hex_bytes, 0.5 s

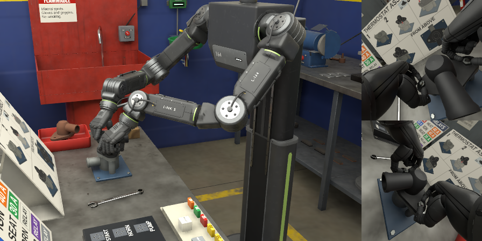R -263 549 1292, 8 99 -6, -54 -1 -84, 4, tips 15 27 89, 15 52 90, 6 37 61, -9 34 54, -18 33 48. L -223 548 1194, -5 99 9, 86 0 52, 11, tips 15 -23 91, 14 -56 92, 6 -37 62, -8 -34 55, -18 -33 49. Base. Camera 624, 0 34 94, 100 -1 0

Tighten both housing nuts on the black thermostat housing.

8067F47FE800800800F808028518058067BC806800800800800800800800800800800800800800800800F4F7FF7BF80080F8407FC8008008008008008007F7803812800800800
